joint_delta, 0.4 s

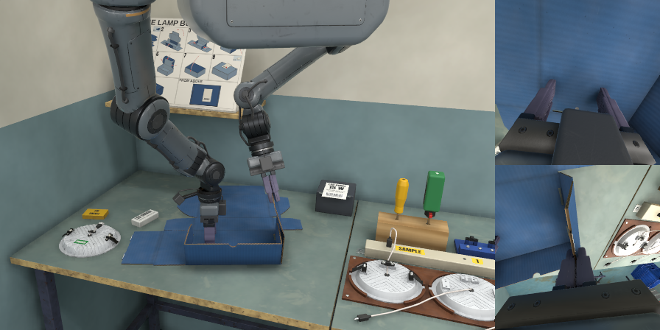R joints 62 13 -116 73 -70 0 -12, 308 -124 155, -39 -13 -91, -20 -95 23, 6. L joints 22 0 -52 41 -28 -51 -34, 383 39 15, 0 0 -100, -96 27 0, 72. Torso joints 717. Base. Camera -749 290 687, 89 -28 -36, -30 -95 1

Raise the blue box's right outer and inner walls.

R481500463462488494471494 L499496492485513516494499 T499 B500500500
